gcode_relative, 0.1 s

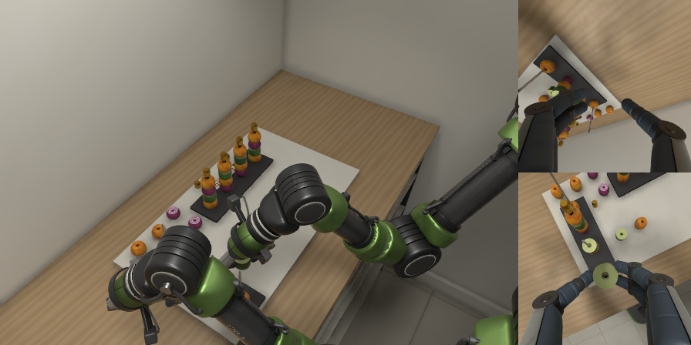R 533 108 187, 30 -17 -94, -50 -87 0, 26, tips 0 -22 145, 12 21 147, -12 21 146. L 639 260 192, 22 -27 -94, 77 64 -1, 47, tips 0 33 145, 12 -31 146, -12 -32 147. Base. Camera 300 519 900, 30 -63 -71, -90 -43 0

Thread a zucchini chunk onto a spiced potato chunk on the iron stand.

T1 G91 G1 X-0.9 Y1.5 Z-0.6 A0.0 B0.0 C0.0 S11.1
T2 G91 G1 X0.0 Y0.0 Z0.0 A0.0 B0.0 C0.0 S47.2
